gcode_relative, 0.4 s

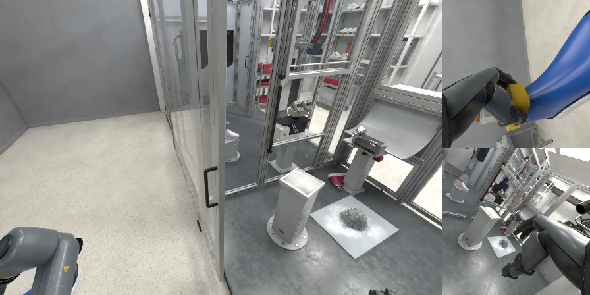R 423 -292 134, 41 -7 -91, 90 -15 42, 76, tips 17 0 123, 28 93 125, 6 93 125, -17 93 121. L 102 574 231, -71 4 -71, -6 -100 1, 52, tips 17 -11 124, 26 -79 125, 6 -79 125, -15 -79 121. Base. Head 18 32. Camera 145 30 746, 80 26 -54, 31 -95 0

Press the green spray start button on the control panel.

T1 G91 G1 X0.0 Y0.0 Z0.0 A0.0 B0.0 C0.0 S76.1
T2 G91 G1 X0.0 Y0.0 Z0.0 A0.0 B0.0 C0.0 S36.5
T2 M100 (index) 0.0 0.0 1.0
M100 (base) -0.3 0.0 -0.6
